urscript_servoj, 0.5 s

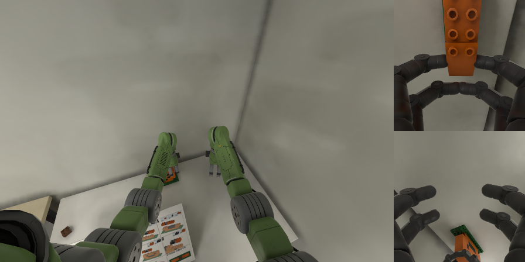R joints -19 24 35 40 138 121 -23, 594 -24 906, 1 -1 -100, -100 -1 -1, 54, tips 18 -35 135, 18 35 135, -18 35 135, -18 -35 136. L joints 2 22 23 47 144 112 -11, 597 215 834, 0 0 -100, 89 46 0, 25, tips 19 22 130, 18 -19 132, -18 -5 127, -18 6 127. Torso joints 775. Base. Camera 117 11 1626, 72 9 -69, 13 -99 0
servoj([-0.3329, 0.4115, 0.6051, 0.7048, 2.4048, 2.1119, -0.4030]) # right
rq_move(146) # right
set_thumb([0.018, -0.035, 0.135]) # right
set_index([0.018, 0.035, 0.135]) # right
set_middle([-0.018, 0.035, 0.135]) # right
set_ring([-0.018, -0.035, 0.136]) # right
servoj([0.0343, 0.3821, 0.4073, 0.8174, 2.5056, 1.9565, -0.1957]) # left
rq_move(204) # left
set_thumb([0.019, 0.022, 0.130]) # left
set_index([0.018, -0.019, 0.132]) # left
set_middle([-0.018, -0.005, 0.127]) # left
set_ring([-0.018, 0.006, 0.127]) # left
set_torso([0.775])
set_base([0.000, 0.000, 0.0000])

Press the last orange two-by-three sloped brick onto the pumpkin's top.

servoj([-0.3318, 0.4281, 0.5916, 0.6933, 2.4104, 2.1030, -0.3989]) # right
set_thumb([0.019, -0.035, 0.135]) # right
set_middle([-0.018, 0.036, 0.135]) # right
servoj([0.0348, 0.4051, 0.3611, 0.7917, 2.5388, 1.8920, -0.1725]) # left
rq_move(233) # left
set_thumb([0.018, 0.006, 0.123]) # left
set_index([0.018, 0.006, 0.117]) # left
set_middle([-0.018, 0.007, 0.119]) # left
set_ring([-0.018, -0.007, 0.119]) # left
set_base([0.000, 0.000, -0.0004])
